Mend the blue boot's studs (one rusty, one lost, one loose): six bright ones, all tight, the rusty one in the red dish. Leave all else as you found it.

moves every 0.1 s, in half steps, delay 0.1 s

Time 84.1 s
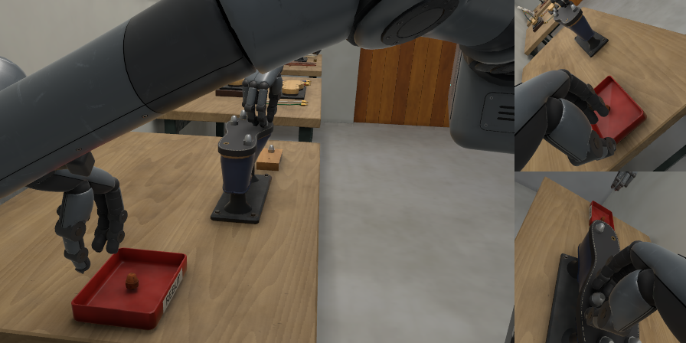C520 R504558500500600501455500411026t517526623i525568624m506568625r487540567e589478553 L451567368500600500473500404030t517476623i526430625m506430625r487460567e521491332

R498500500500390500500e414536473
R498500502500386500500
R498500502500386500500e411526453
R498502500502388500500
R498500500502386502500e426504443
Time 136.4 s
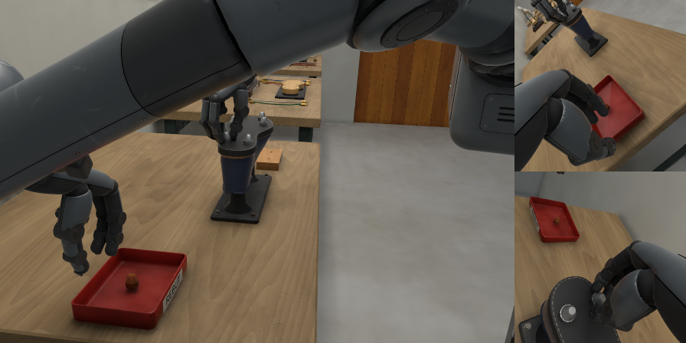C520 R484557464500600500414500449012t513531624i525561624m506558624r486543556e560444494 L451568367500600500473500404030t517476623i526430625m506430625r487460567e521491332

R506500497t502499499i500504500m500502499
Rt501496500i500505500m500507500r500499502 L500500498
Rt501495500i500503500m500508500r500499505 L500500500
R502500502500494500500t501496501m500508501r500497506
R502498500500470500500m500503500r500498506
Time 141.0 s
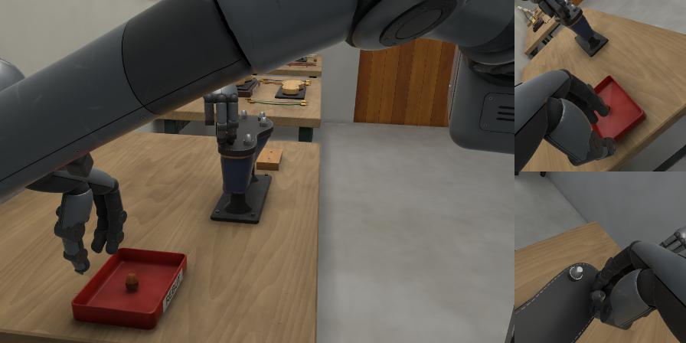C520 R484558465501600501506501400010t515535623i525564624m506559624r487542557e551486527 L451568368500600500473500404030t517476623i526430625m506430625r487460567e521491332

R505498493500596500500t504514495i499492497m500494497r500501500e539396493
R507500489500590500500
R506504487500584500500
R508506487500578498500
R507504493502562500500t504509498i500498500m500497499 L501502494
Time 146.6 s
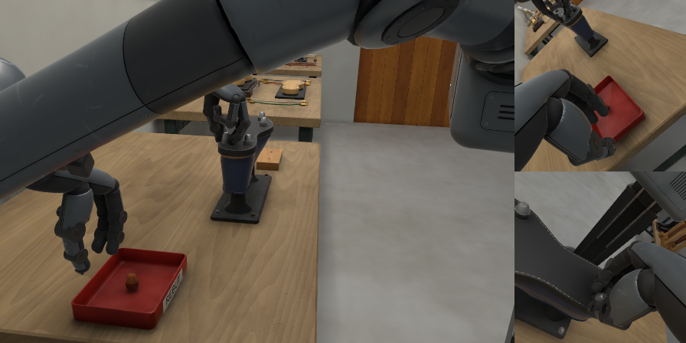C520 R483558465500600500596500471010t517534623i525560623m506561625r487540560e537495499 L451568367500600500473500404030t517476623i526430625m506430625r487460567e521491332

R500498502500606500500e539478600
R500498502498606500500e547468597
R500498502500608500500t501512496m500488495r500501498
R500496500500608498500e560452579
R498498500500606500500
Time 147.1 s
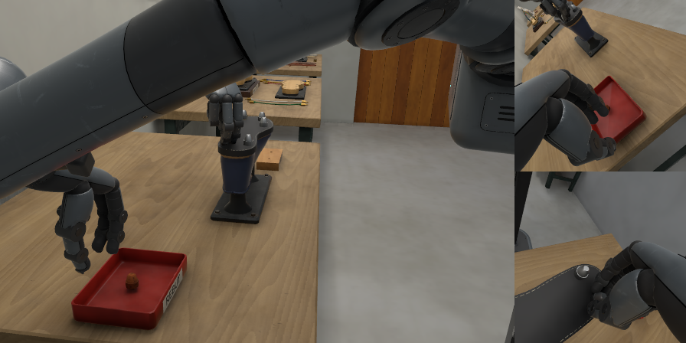C520 R484558465500600501527501404010t517535623i525561624m506562625r487542557e548488524 L451567368500600500473500404030t517476623i526430625m506430625r487460567e521491332

R498498500500604500500e552418532
R500498498500598500500
R499500496500592500500e525368442
R501504494500586500500t499513495r500501500
R503506494500580498500
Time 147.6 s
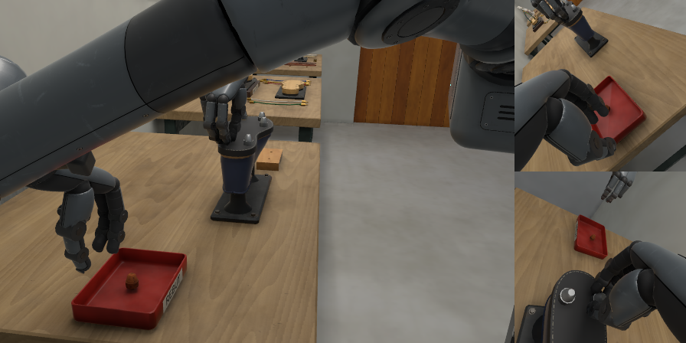C520 R484558464501600500439500420010t518533623i525560623m506560625r487542556e559464526 L451567368500600500473500404030t517476623i526430625m506430625r487460567e521491332

R502504500500564500500t500508498i500499500m500495498
R501500504502534500500t502502500i500501500m500499500r500499500
R502498504502510500500t502500500i500502500m500501500r500499500
Rt502500500i500503500m500501500
R502500504t501499499i500503500m500502499
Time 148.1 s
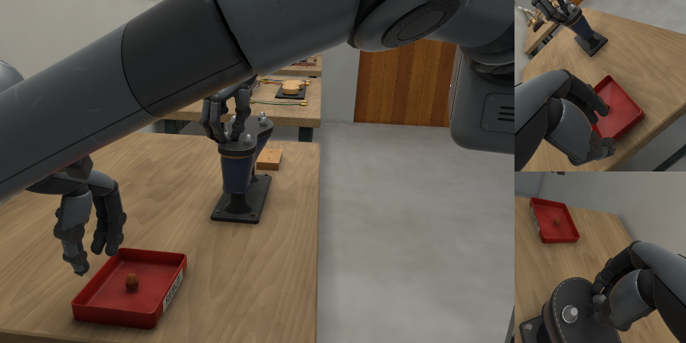C520 R484557464500600500415500448013t517531624i525560623m506562625r487542556e560443493 L451568367500600500473500404030t517476623i526430625m506430625r487460567e521491332

Rt501498500i500503501m500502500
Rt500495500i501506501m500506499r500499503
Rt500495500i501507501m500506499r500499505 L500500500
Rt499496500i500504500m500504499r500499508
R502500500i500501500m500501500
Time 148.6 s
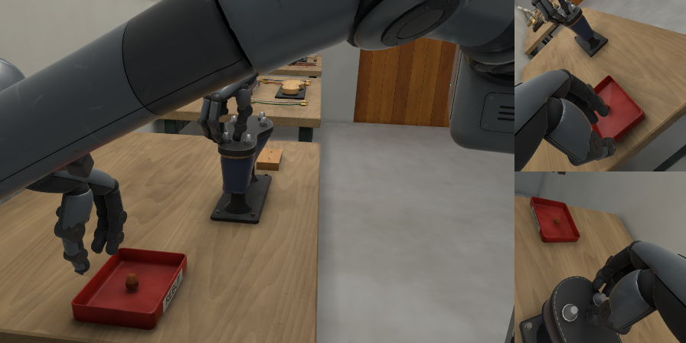C520 R484557464500600500415500448025t518527623i525568624m506568624r487541560e560443493 L451568367500600500473500404030t517476623i526430625m506430625r487460567e521491332

Ri500499500r500500505
R500500498r500500503
Rm500499500
hold
R500500500500498500500
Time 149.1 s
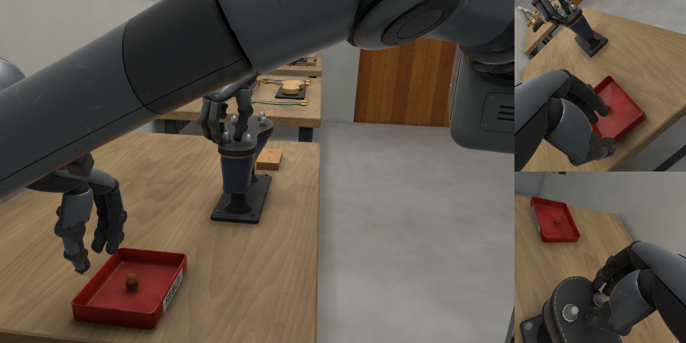C520 R484557464500600500415500448026t517526623i525568624m506568624r487540566e560443493 L451568368500600500473500404030t517476623i526430625m506430625r487460567e521491332

R502498498500474500500
R501496496498446500500
R497494506498434502500e501626699
R492494519501428504500e501648653
R496494515498420502500e492642594
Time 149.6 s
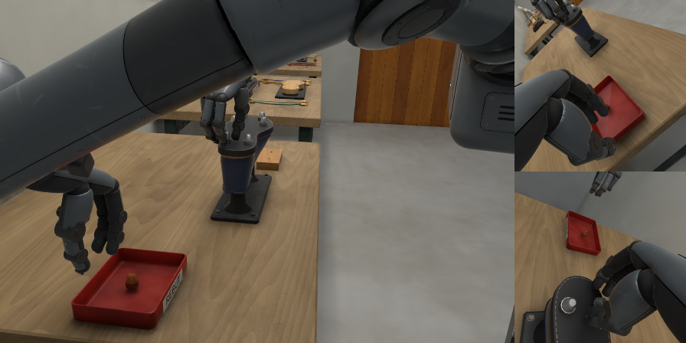C520 R484557464500600501442501419026t517526623i525568624m506568624r487540567e560458521 L451567368500600500473500404030t517476623i526430625m506430625r487460567e521491332

R497496506498414500500e477618537
R498498498498404500500
R498500496498398500500e446572458
R498502500498396500500
R500502498500394500500e441538415
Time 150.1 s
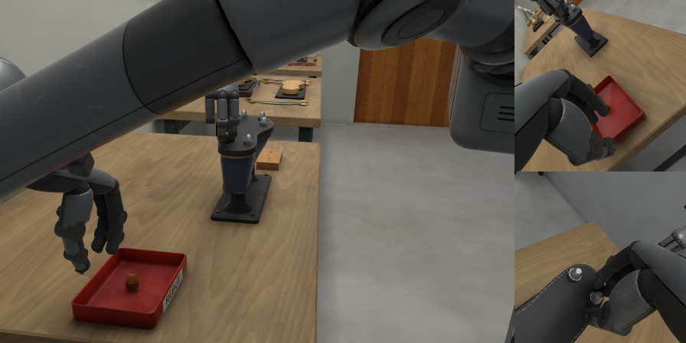C520 R484557465499600500526500403026t517526623i525568624m506568624r487540567e552487529 L451567368500600500473500404030t517476623i526430625m506430625r487460567e521491332

R501502496500394500500
R499500494500394500500e452518393
R499502494502394502500e460504392
R499500494502392502500
R499500494502392502500
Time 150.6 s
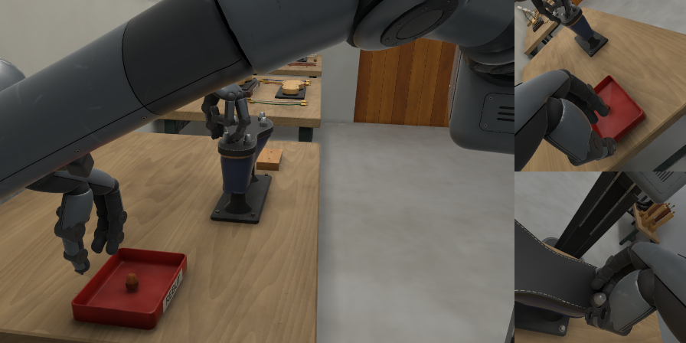C520 R483557465500600499595500470026t517526623i525568624m506568624r487540567e539494505 L451568368500600500473500404030t517476623i526430625m506430625r487460567e521491332

R499500494502394504500e489496447
R501502496502394504500e498476472
R504502498502410502500m500503501
R502504498502450502500
R500506498t500504500i500497500m500496500
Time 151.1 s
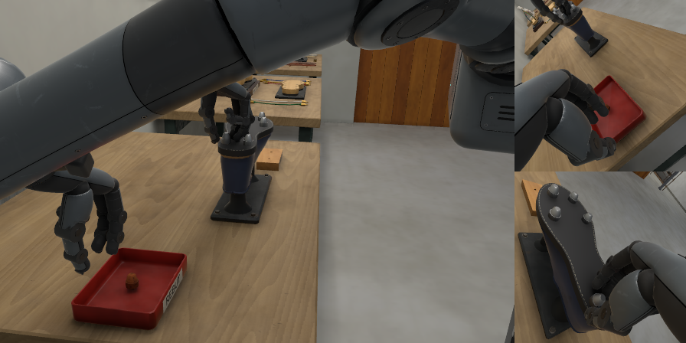C520 R483557465501600500583500555026t517526623i525568624m506568624r487540567e537493493 L451567367500600500473500404030t517476623i526430625m506430625r487460567e521491332

Ri500496500
Rt500504500m500495500
Rt500504500i500495500m500495500
Ri500495500m500495500
Rt500503500i500499500m500495500
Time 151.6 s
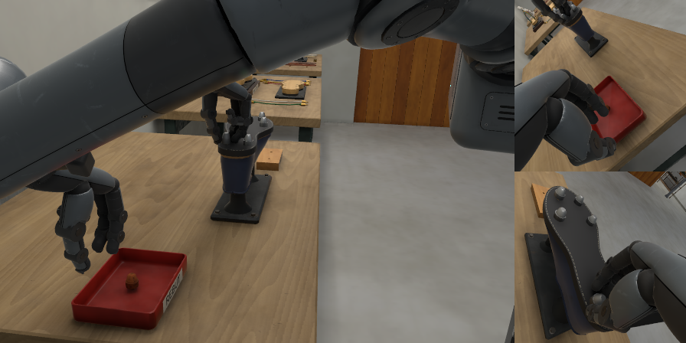C520 R483557465500600500582500557017t517530623i525565625m506562625r487540567e537493493 L451567368500600500473500404030t517476623i526430625m506430625r487460567e521491332

Rt500499500i500498500m500499500 L500500498
Rt500506499i500496499m500498499r500500499
Rt501512496i499493498m500495497r500500497
Rt502517494i499490497m500492496
R498502498500516500500i499493498r500500497
R500502502500558500500t501515495m500491496r500500497 L500500502
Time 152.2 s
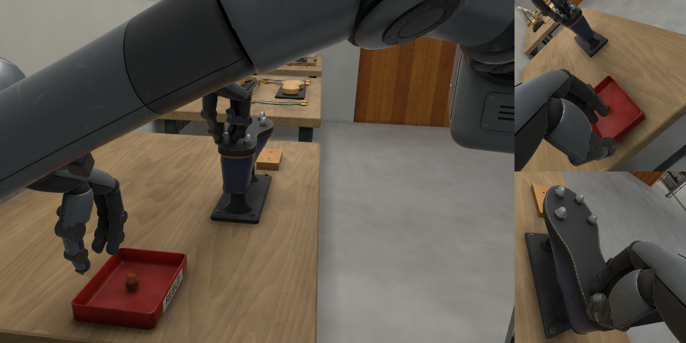C520 R483558465500600500582500557011t517533623i525560624m506560624r487541564e537493493 L451568367500600500473500404030t517476623i526430625m506430625r487460567e521491332

R500502502500592500500t500510497i500497499m500493497e501512506
R500500502500604498500r500500497
R500500502500606498500t501512497i500497499m500492497r500500497e510500549
R500500502500606500500t501513496i500495499m500491496
R500498502500606500500t501514496m500490496r500501497e528486593
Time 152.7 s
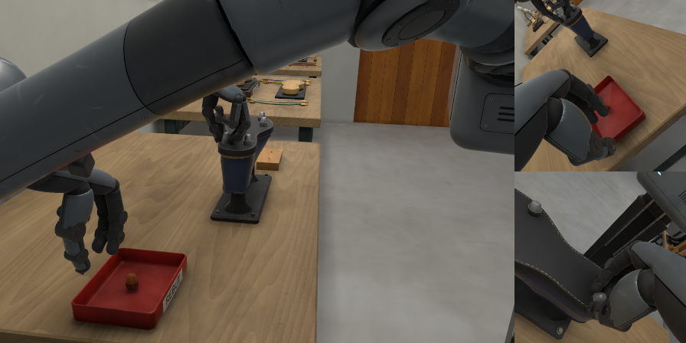C520 R483558465500600500598500483011t517534623i525561624m506561624r487541560e537495498 L451568367500600500473500404030t517476623i526430625m506430625r487460567e521491332

R500498502500606498500
R500498500500608498500i500494498e542472595
R500498500500608500500
R500496500498606500500t501513496r500501499e561448581
R500496500498606500500
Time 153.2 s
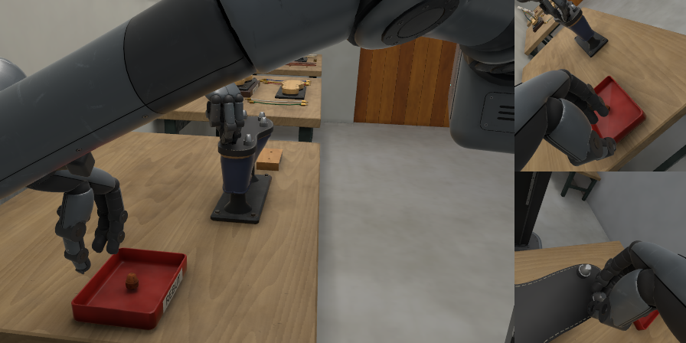C520 R484558465500600501538501408010t517535623i525561624m506561625r487542557e547489523 L451567368500600500473500404030t517476623i526430625m506430625r487460567e521491332

R500498498500604500500e555420535 L498500500
R499498496500598500500
R501500494500592500500e525372446
R503504492500586500500
R505506491500580498500
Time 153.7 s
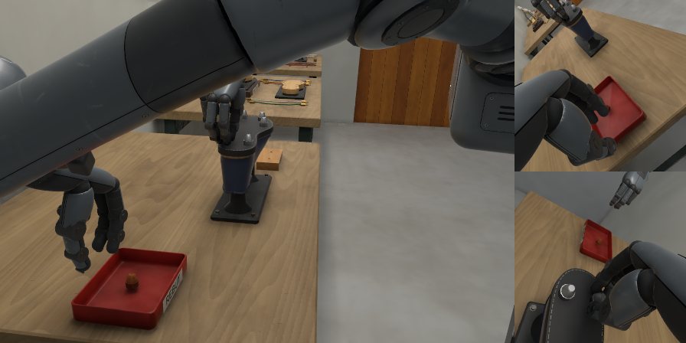C520 R484558464500600500448501415010t517533623i525560624m506560624r486542556e559464526 L451567368500600500473500404030t517476623i526430625m506430625r487460567e521491332

R504504498500566498500t502509497i500498499m500494497
R502502500502538500500t502502500i500501501m500499500
R502500500t502500500i500502500m500501500
Rt502499500i500503500m500501500
R502500502t502499500i500503500m500502500
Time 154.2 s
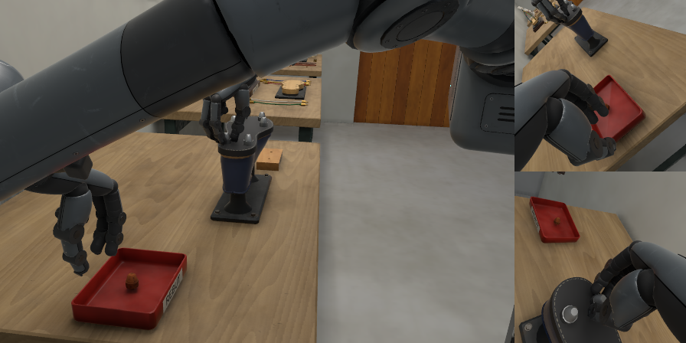C520 R484557464500600500414500448013t515531624i525560624m506561625r486542556e560443493 L451568367500600501473501404030t517476623i526430625m506430625r487460567e521491332

Rt501498499i500503500m500502499
Rt500495500i501506500m500505499r500499503
Ri500505500m500505499r500498506
R502500500500498500500m500504500r500497507
R502500498498476500500r500499506
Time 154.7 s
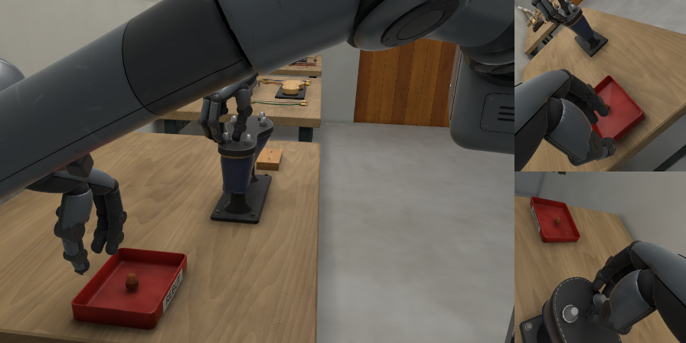C520 R484557464500600500415500448022t517528623i525567624m506567624r487541559e560443493 L451568367500600500473500404030t517476623i526430625m506430625r487460567e521491332

R501498496498448500500r500500505
R497496506500436502500t500499500e501620695
R492494517500430502500e502646659
R494494515498422502500e493644600
R499496506498414502500e477620543
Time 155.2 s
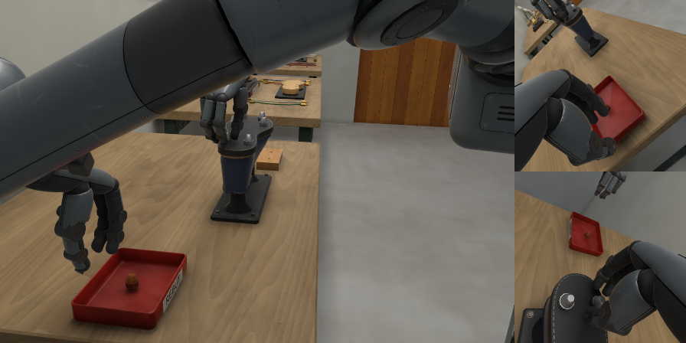C520 R484557464500600501446501416025t517526623i525568624m506568624r487540566e559465528 L451567368500600500473500404030t517476623i526430625m506430625r487460567e521491332

R500498500498404500500
R498500498498396500500e447574460
R498502500498394500500
R498500498500394500500
R499502496500394500500e443530402
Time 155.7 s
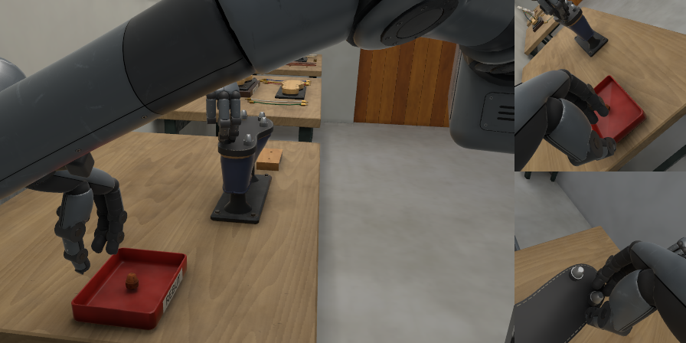C520 R484557465499600500534500406026t517526623i525568624m506568624r487540566e549490526 L451568368500600500473500404030t517476623i526430625m506430625r487460567e521491332

R501502496500394500500
R499502494502394502500e460506392
R499504496502394502500
R499500496502394502500e484498419
R499500496502392502500
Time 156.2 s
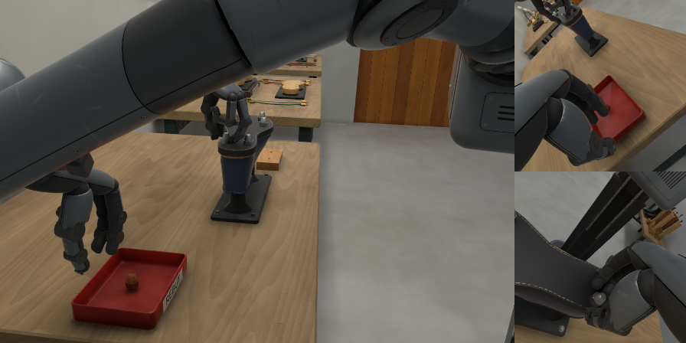C520 R483557465500600498597500477026t517526623i525568624m506568624r487540566e538495501 L451568367500600500473500404030t517476623i526430625m506430625r487460567e521491332

R501500496502392504500e496484470
R503502496502406504500m500503501
R502504498502448504500m500502501
R500506500502484502500t500503500i500498500m500497500
Rt500504500i500497500m500496500
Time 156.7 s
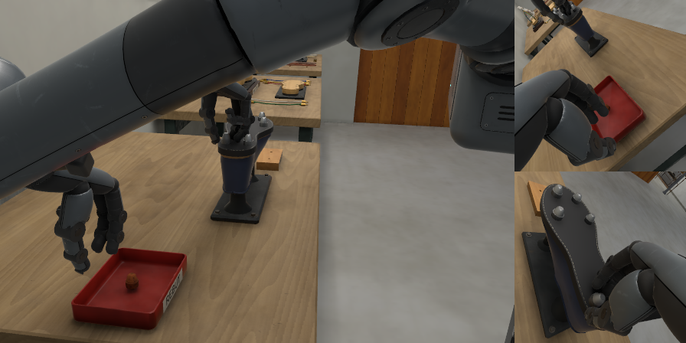C520 R483557464500600499583500556026t517526623i525568624m506568624r487540566e537493494 L451567368500600500473500404030t517476623i526430625m506430625r487460567e521491332

Rt500504500m500495500
Rt500504500i500497500m500496500
Rt500503500i500497500m500495500
Rt500503500i500496500m500495500
R498502496t500499500i500501500m500495500 L500500500
Rt500503499i500499500m500499499
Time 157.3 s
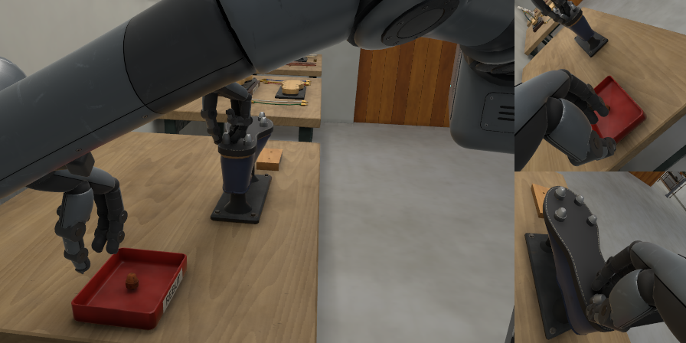C520 R483558465500600500582500557016t517530624i525566625m506561625r487540566e537493494 L451567368500600500473500404030t517476623i526430625m506430625r487460567e521491332

Rt501510497i500497499m500496497r500500498
Rt501516495i499493498m500493496r500500497
R500502498500514500500i499492498
R500502502500552500500t501514496i500495499m500491497r500500497
R501500504500588500500r500500497e501510506
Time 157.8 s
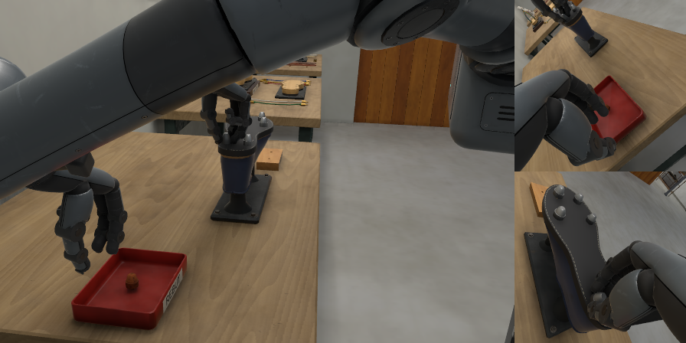C520 R483558464500600500584500554011t517534622i525562623m506561624r487540564e537494493 L451568368500600500473500404030t517476623i526430625m506430625r487460567e521491332

R502500504500604498500
R502500504500606498500m500491496r500500497e506498546
R500500502500606498500
R502498502500606498500
R502498502500606500500r500501498e533480599
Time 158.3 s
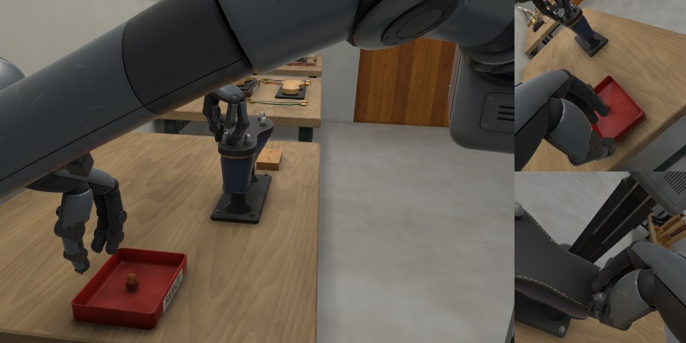C520 R483558465500600501594500465010t517535623i525562624m506561624r487540560e538495502 L451567367500600500473500404030t517476623i526430625m506430625r487460567e521491332

R502498502500606500500
R502496500500606500500e554464594
R502496500498604500500i500495498r500501498e559454581
R502496498498606500500e558440563
R502496498500604500500e553420536
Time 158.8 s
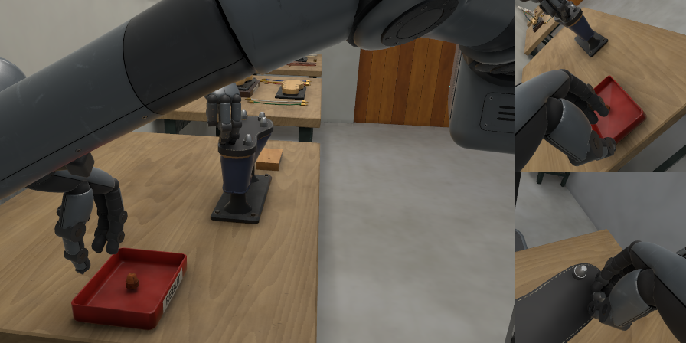C520 R484558465500600501521501402010t517535623i525562624m506561624r487542558e550486527 L451567368500600500473500404030t517476623i526430625m506430625r487460567e521491332

R501498496500598500500
R501500492500592500500e526376452
R503502490498586500500e510354386
R505506489498580498500
R503504494500568498500t502510497i500498500m500495498
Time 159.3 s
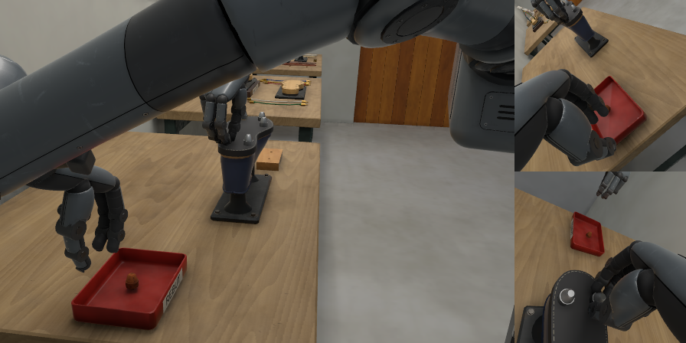C520 R484558465500600500436500423011t515533623i525561623m506560624r487542556e559457520 L451567368500600500473500404030t517476623i526430625m506430625r487460567e521491332

R502500498502540500500t502503499i500501500m500499499 L499502494
R502498498t502500500i500502500m500501500
Rt502499500i500503500m500501500
R502500500t502499500i500503501m500502500
Rt501498500i500504501m500502500 L500498502
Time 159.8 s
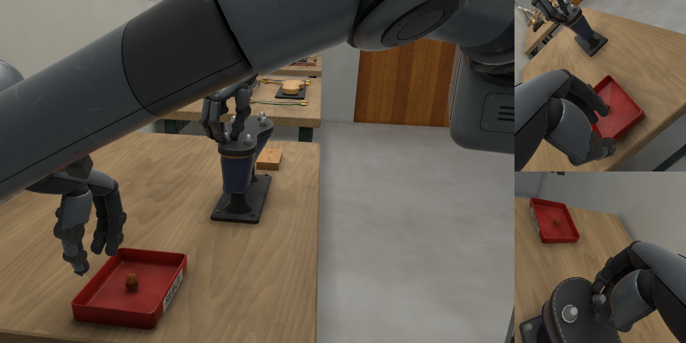C520 R484557464500600499415500448014t515532623i525562623m506562625r487542556e560443493 L451568367500600500473500404030t517476623i526430625m506430625r487460567e521491332

R500500498502500500500t500497500i500503500m500503499 L500500500
Rt500497500i500501500
Rt500497500m500503500r500499503
R502500500500492500500t500497500i500501500r500499505
R503500496498464500500i500502501r500498506
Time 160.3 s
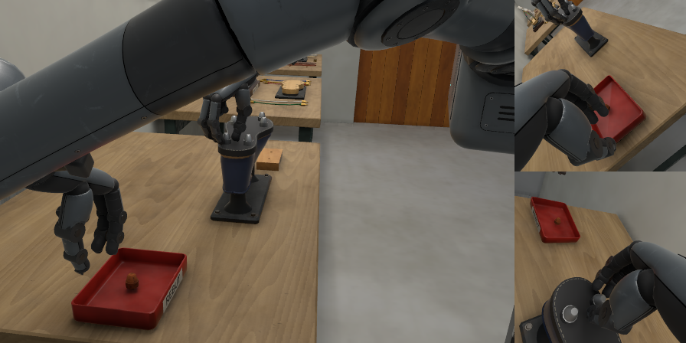C520 R484557464500600500415500448021t516528623i525565624m506566624r487542557e560443493 L451568367500600500473500404030t517476623i526430625m506430625r487460567e521491332

R500498498498442500500r500499506
R493494511500434502500r500499505e502636687
R492492519501426504500r500500504e499648633
R498494512498418502500e488634576
R499496504498410500500t501499501e469610522
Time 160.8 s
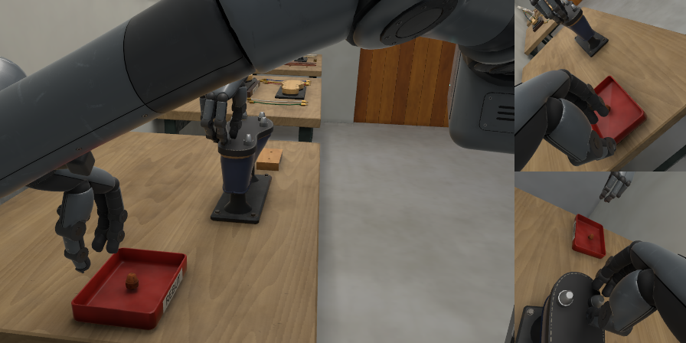C520 R484557465500600501451501413024t516527623i525567625m506567624r487540565e559468530 L451567368500600500473500404030t517476623i526430625m506430625r487460567e521491332

R498500498498402500500
R498502498498396500500e443570451
R500502500498394500500
R500502498500394500500e438536409
R499502496502392500500
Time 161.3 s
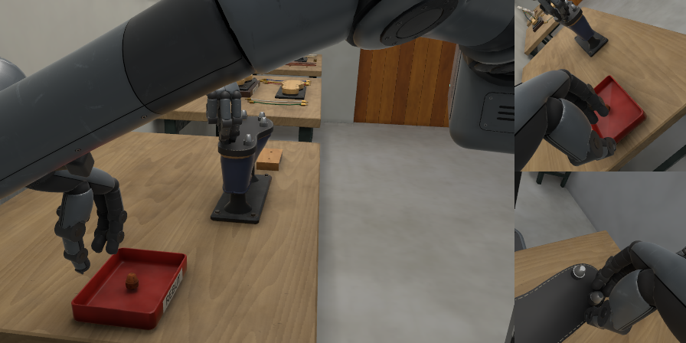C520 R484557466499600500541500409025t517525624i525567625m506567624r487540566e548491525 L451568368500600500473500404030t517476623i526430625m506430625r487460567e521491332

R499502494502394500500e456512391
R499504494502394500500
R499500494502394502500e476504408
R501500496500394502500
R499500496502394504500e494486454
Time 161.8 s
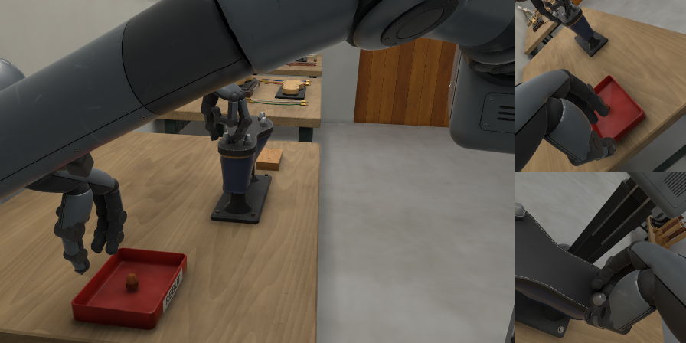C520 R483557465500600499599500485025t517525624i525567625m506567624r487540566e537495499 L451568368500600500473500404030t517476623i526430625m506430625r487460567e521491332

R501502496502394504500m500503501
R502502498502420502500
R500504498502464502500t500502500i500499500m500500501
R500506498t500507500i499495500m500495500
hold
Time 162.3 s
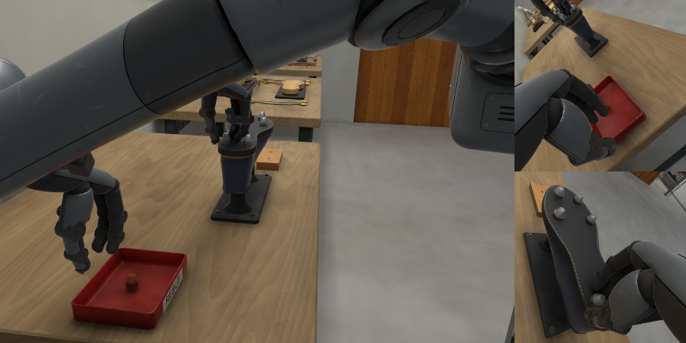C520 R483557465500600500582500557025t517526624i525567625m506568625r487540566e537493494 L451567368500600500473500404030t517476623i526430625m506430625r487460567e521491332

R500504498500500500500t500506500i499494500m500494500
Rt500506500i500498500m500494500
Rt500501499i500499499m500494500
Rt500503499i500496499m500499499 L500500498
Rt500509497i499493498m500496498r500500499
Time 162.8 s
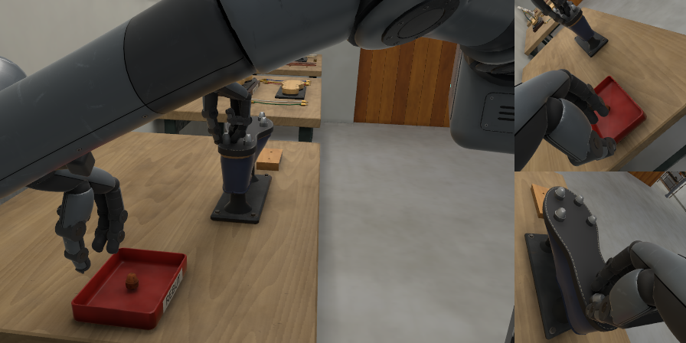C520 R483557465500600500582500557015t517532625i525565625m506561626r487540566e537493493 L451567368500600500473500404030t517476623i526430625m506430625r487460567e521491332

Rt501516495i499491498m500494496r500500497
Rt502519494i499491498m500491496
Ri499493498r500500497
R500502500500528500500r500500497e499502494 L498500502
R500502502500570500500
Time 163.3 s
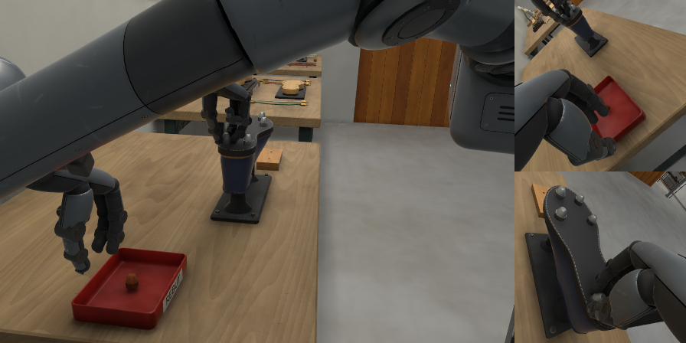C520 R483558464500600500582500557010t517534624i525560624m506561624r487540563e537494493 L451567367500600500473500404030t517476623i526430625m506430625r487460567e521491332

R500502502500598500500m500491496r500500497e502510512
R500502502500606498500t501515495i500494498r500500497
R500500502500606498500t502517494e511500555
R500500502500606498500r500501498
R502498500500606500500m500490496r500501498e526482593
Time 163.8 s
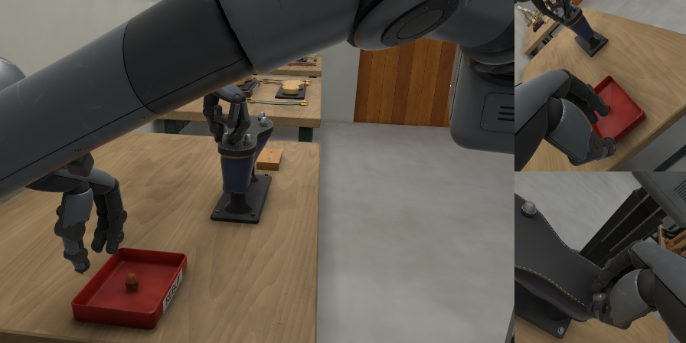C520 R483558465500600501597500477010t517534623i525560624m506561625r487540559e537495499 L451567368500600500473500404030t517476623i526430625m506430625r487460567e521491332

R502498500500608500500i499493498
R502496502498608498500e551468600 L502500500
R502496500498606498500t504516495i499492497r500501499
R502496498500606500500e560448575
R502498498500606500500e559430555
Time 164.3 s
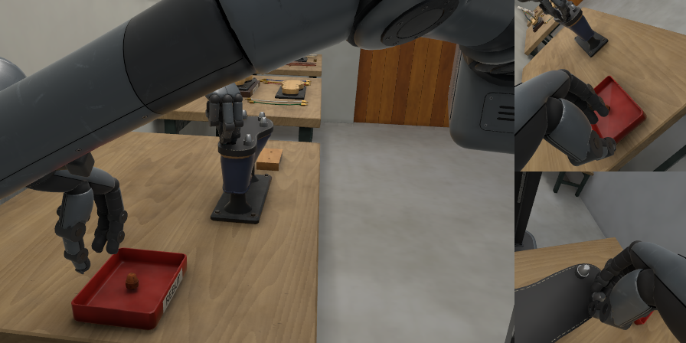C520 R484558465500600501533501406010t516535623i525562625m506561625r487541557e548488524 L451568368500600500473500404030t517476623i526430625m506430625r487460567e521491332

R502498498498602500500
R501498496500596500500e536392485
R503502492500590498500
R503504490498584498500
R505506491500580498500t508517495i500494499r500501500
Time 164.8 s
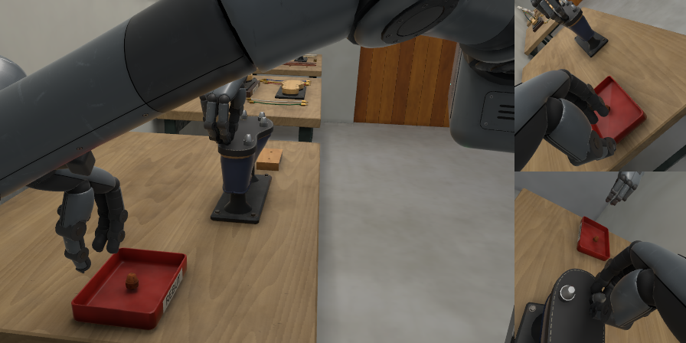C520 R484558465501600501444501417010t513534623i525560624m506560625r487542556e559462525 L451567368500600500473500404030t517476623i526430625m506430625r487460567e521491332

R502504498502560500500t505509498i500499500m500496498
R500500500502528502500t502500500i500502501m500499500r500499500
Rt500499500i500503500m500499500r500499500
R501500504t500499499i500504500m500500499
Rt501499500i500504500m500501499
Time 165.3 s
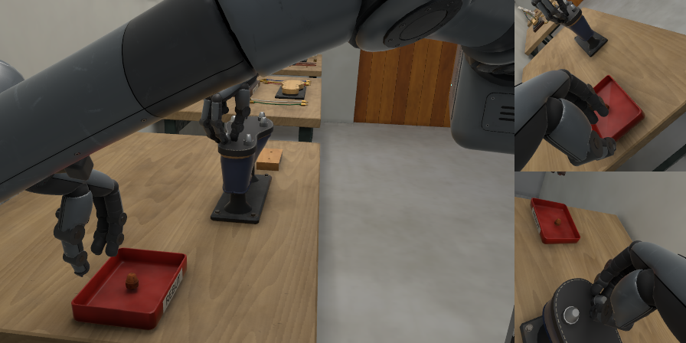C520 R484557464500600500415499448013t512531624i525559624m506563625r487542557e560443493 L451568367500600501473501404030t517476623i526430625m506430625r487460567e521491332

Rt500497500i500505500m500503499
Rt502494500i501508500m500506499r500499504
Rt503495500i501506501r500498506
Ri500503501m500503500r500499508
R500500502500494500500t502499500
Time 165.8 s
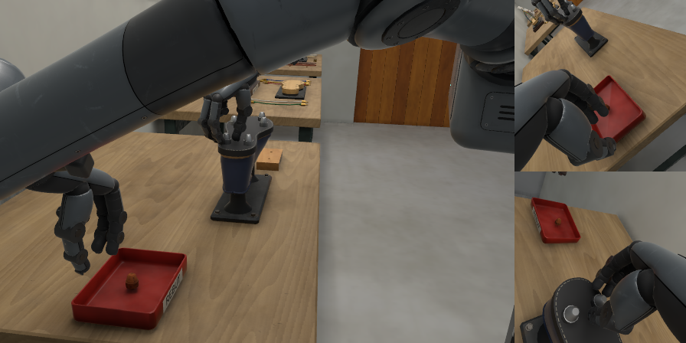C520 R484557464500600500415500448024t514527623i525568624m506568624r487541560e560443492 L451568367500600500473500404030t517476623i526430625m506430625r487460567e521491332

R502500498500468498500m500499500r500500504
R499498496500444500500m500499500e498590688
R493494509498434502500r500500502e502632689
R494494517498428502500e500648643
R496494513498420502500e491638584
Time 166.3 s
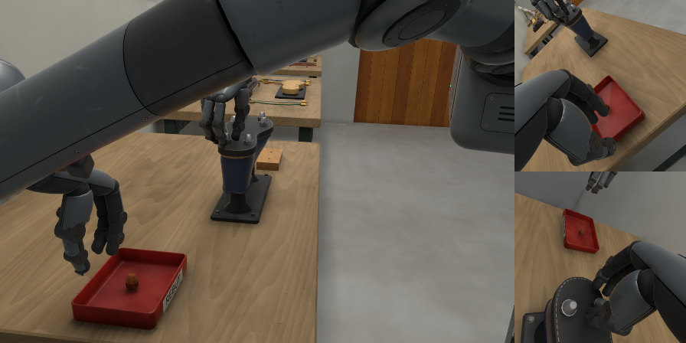C520 R485557463500600501438501421025t516526623i525568625m506568624r487540566e559459523 L451568367500600500473500404030t517476623i526430625m506430625r487460567e521491332

R499496504498412502500e474614530
R498498498498402500500
R500502498498412500500e451564464
R500508500498450498500
R502508498t501504500i500495500m500496500
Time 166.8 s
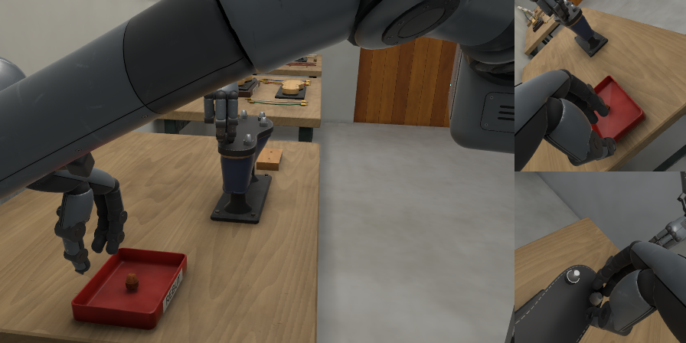C520 R484557465499600500515500401025t516526623i525568625m506568624r487540567e552487530 L451568367500600500473500404030t517476623i526430625m506430625r487460567e521491332

R504504498
Ri499494500m500496500
Rt500503500i499494499m500496500
Rt500503500i499494499m500496500
Rt500503500i500499499m500496500
